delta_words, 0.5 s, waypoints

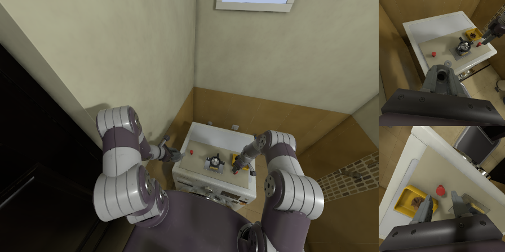R 329 828 363, -3 100 1, -88 -2 -48, 46. L -80 670 394, 56 72 41, 60 -1 -80, 27. Base. Camera 918, 0 74 68, 100 0 0

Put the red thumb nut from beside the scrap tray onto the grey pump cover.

R right 2 down 34 near 1 tipnear 1 ccw 5 tipright 1 L right 30 down 8 away 3 cw 4 close 10 B500500500
